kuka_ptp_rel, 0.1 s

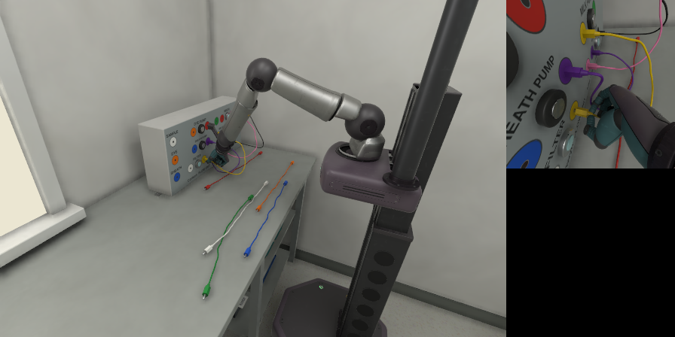R joints -15 70 -27 82 129 -7 -7, 704 -97 902, 64 19 -75, -5 -95 -29, 0, tips 17 38 105, 19 56 106, 6 44 71, -10 40 63, -21 39 57. Torso joints 818. Base. Camera 74 862 1455, 34 -82 -45, -92 -40 4

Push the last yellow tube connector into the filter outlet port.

PTP_REL {A1 0.55, A2 0.01, A3 0.86, A4 -0.75, A5 -0.09, A6 -0.78, A7 -0.50}
GRIP(0.1)
SET_thumb({thumb_x -0.3, thumb_y -2.5, thumb_z 2.5})
SET_index({index_x -0.6, index_y 2.5, index_z 2.6})
SET_little({little_x 0.7, little_y 1.0, little_z -1.6})
